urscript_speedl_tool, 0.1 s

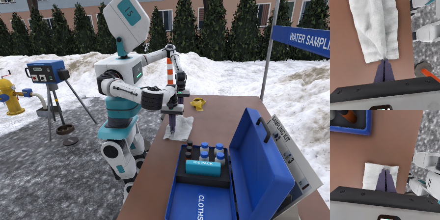R 18 601 1019, 0 100 0, -97 0 25, 2. L 89 603 1297, 0 100 0, -97 0 25, 2. Base. Camera 667, -2 42 91, 100 5 0

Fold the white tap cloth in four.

speedl(in_tool([-0.001, 0.057, 0.076, 0.00, 0.00, 0.00]), a=5) # right
rq_move(249) # right
speedl(in_tool([0.002, 0.055, 0.064, 0.00, 0.00, 0.00]), a=5) # left
rq_move(249) # left
set_base([0.000, 0.000, 0.00])
